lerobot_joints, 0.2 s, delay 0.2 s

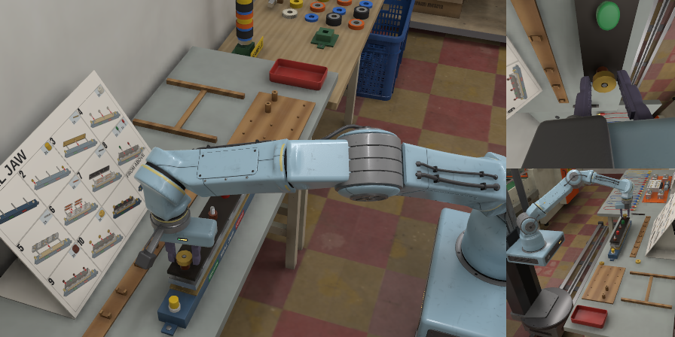R joints -48 58 -45 64 14 86 61, 634 301 111, 0 0 -100, -99 -17 0, 34. Torso joints 505. Base. Camera 238 988 1003, 25 -71 -66, -94 -33 0
{"j1.pos": -47.8, "j2.pos": 57.5, "j3.pos": -45.4, "j4.pos": 64.1, "j5.pos": 13.9, "j6.pos": 86.2, "j7.pos": 60.7, "grip.pos": 47, "t1.pos": 505.2, "forward.pos": 0.0, "left.pos": 0.0, "turn_left.pos": 0.0}

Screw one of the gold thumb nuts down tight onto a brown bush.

{"j1.pos": -44.3, "j2.pos": 53.9, "j3.pos": -32.6, "j4.pos": 64.7, "j5.pos": 4.8, "j6.pos": 81.2, "j7.pos": 17.9, "grip.pos": 47, "t1.pos": 505.0, "forward.pos": 0.0, "left.pos": 0.1, "turn_left.pos": 0.0}
